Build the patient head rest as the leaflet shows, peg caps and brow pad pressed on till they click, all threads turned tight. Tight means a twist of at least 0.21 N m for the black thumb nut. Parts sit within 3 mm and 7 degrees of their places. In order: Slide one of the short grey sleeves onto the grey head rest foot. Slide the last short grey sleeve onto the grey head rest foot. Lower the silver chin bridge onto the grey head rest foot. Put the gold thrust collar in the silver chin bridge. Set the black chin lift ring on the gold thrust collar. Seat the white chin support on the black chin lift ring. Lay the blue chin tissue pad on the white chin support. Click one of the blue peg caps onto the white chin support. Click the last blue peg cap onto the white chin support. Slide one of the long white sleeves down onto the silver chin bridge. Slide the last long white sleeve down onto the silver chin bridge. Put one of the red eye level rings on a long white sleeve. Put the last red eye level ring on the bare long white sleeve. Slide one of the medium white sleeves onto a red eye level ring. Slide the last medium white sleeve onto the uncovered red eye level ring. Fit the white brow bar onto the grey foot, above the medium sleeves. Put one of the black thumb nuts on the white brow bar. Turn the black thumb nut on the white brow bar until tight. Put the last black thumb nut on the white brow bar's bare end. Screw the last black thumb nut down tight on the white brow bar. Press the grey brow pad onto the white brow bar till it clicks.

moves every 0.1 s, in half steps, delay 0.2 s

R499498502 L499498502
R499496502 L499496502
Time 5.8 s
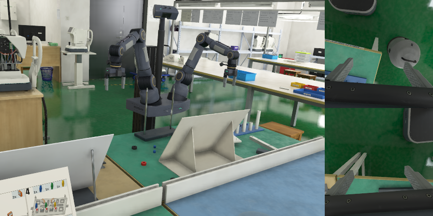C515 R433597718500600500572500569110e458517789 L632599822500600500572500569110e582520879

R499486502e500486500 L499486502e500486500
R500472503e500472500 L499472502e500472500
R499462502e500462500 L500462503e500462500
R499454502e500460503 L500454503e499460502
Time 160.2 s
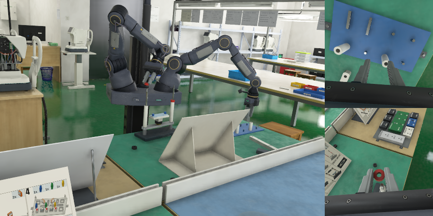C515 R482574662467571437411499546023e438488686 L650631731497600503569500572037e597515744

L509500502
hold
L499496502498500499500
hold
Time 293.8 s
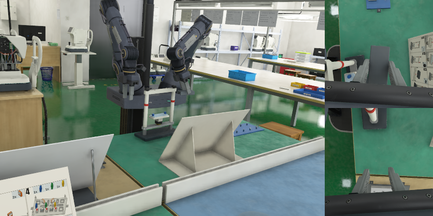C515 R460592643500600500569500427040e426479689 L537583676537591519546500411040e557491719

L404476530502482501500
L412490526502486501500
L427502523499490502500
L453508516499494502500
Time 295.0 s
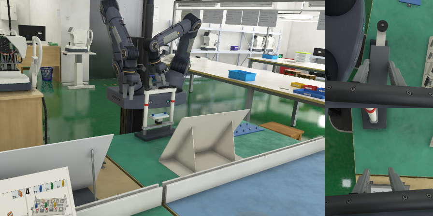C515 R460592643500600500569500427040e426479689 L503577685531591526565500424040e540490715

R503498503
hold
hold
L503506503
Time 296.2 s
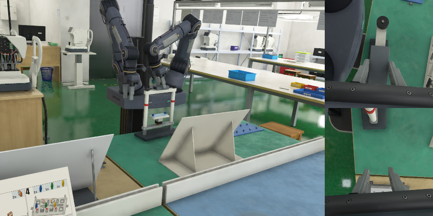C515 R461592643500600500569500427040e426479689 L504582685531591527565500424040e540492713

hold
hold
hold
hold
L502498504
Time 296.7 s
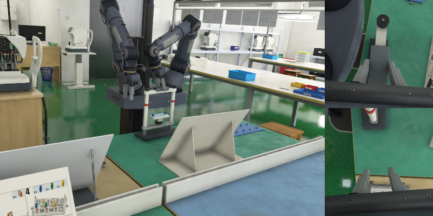C515 R461592643500600500569500427040e426479689 L504583685531591527565500424040e540492712

hold
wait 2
L500504503
L500510503
L502512504
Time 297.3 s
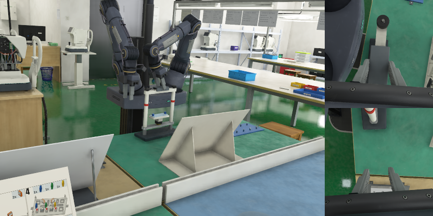C515 R461592643500600500569500427040e426479689 L504583685531591527565500424040e540492712

L502512504
L500512503
L500514503
R500498503 L500516503
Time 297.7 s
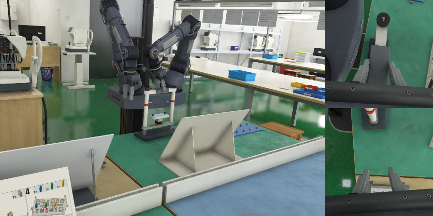C515 R461592643500600500569500427040e426479689 L504586686531591527565500424040e540493711

L500518503499500502500
L500518503
L500516503
L500512503
L500506503
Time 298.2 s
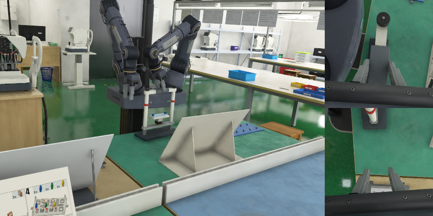C515 R461592644500600500569500427040e426479689 L504586685531591527565500424040e540493711

L500498503
L500494503
L500492503
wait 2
L500494503
L500496503
L500498503
L500500503499500502513
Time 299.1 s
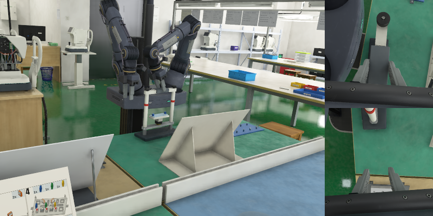C515 R461592643500600500569500427040e426479689 L504586685531591527565500424040e540493711

hold
hold
hold
hold
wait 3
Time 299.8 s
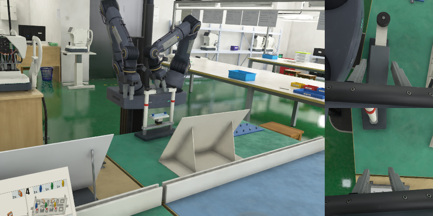C515 R461592643500600500569500427040e426479689 L504586686531591527565500424053e540493711

L500484503
L503466505
L513448513
L528436523
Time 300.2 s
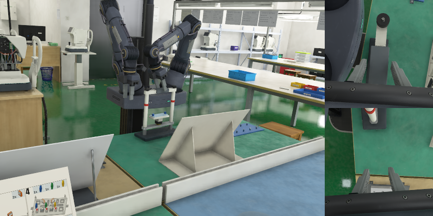C515 R461592643500600500569500427040e426479689 L504584685530592526565500424053e540492712

L546434535
L559438545
L566442551
L570444554
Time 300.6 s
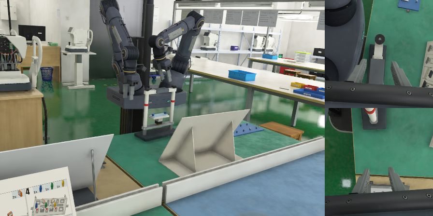C515 R461592643500600500569500427040e426479689 L512571691530592526565500424053e546486722

L563452549
L554458541
L536470529
L520482519
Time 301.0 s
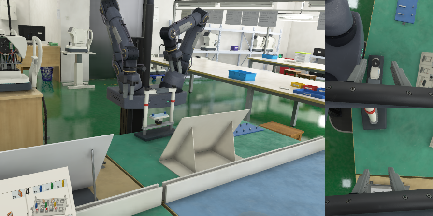C515 R461592644500600500569500427040e426479689 L526559701530592526565500424053e555480741

L510492510
hold
hold
hold
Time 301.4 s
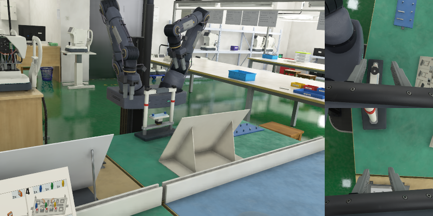C515 R461592643500600500569500427040e426479689 L530556704530592526565500424053e557479749

hold
hold
hold
hold
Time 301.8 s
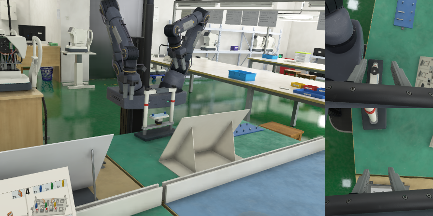C515 R461592643500600500569500427040e426479689 L530556704530591526565500424053e557479749

hold
hold
hold
hold
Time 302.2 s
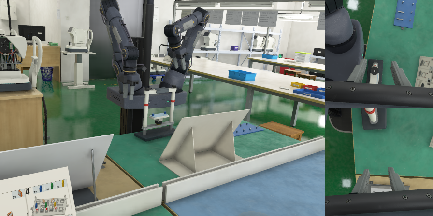C515 R461592643500600500569500427040e426479689 L530556704531591526565500424053e557479749

done
